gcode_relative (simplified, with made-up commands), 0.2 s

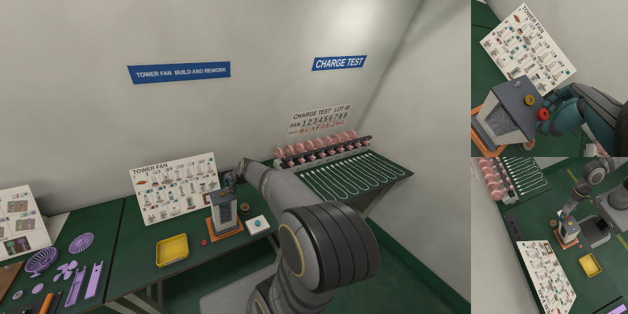R 452 -17 258, -2 0 -100, 99 16 -2, 28, tips 13 19 105, 20 60 106, 6 60 105. Base. Camera 20 127 776, 75 -29 -60, -36 -93 0

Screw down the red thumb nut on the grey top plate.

G91 G1 X-0.3 Y0.9 Z-0.3 A0.2 B-0.3 C19.3 S27.9
